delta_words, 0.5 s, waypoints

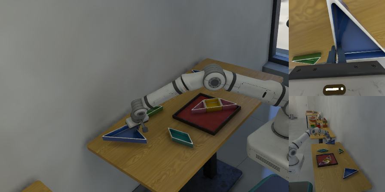R -191 1046 1302, -22 90 39, -87 0 -49, 5. Base. Camera 1127, -8 54 84, 99 14 0

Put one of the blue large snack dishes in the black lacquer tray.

R right 186 up 29 away 49 cw 13 close 5 B500500500
